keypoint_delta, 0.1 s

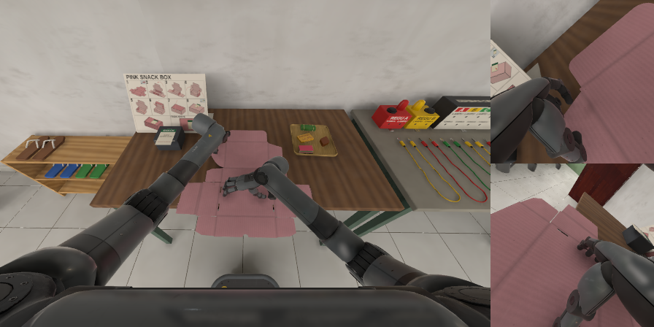R -4 647 339, -2 100 0, -99 -2 13, 96, tips 17 -37 106, 32 130 106, 6 131 107, -21 131 104. L -138 603 582, 0 99 -12, -2 -12 -99, 31, tips 17 -15 108, 27 -80 109, 6 -44 74, -13 -40 67. Base. Head 0 52. Camera 1426, 0 78 62, 100 0 0

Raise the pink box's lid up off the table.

R501511501500500497501501498t499505504i500500500m500493504r500500500 L501483492500502513500499484t500500499i499512497m500500500r500500500 B500500500
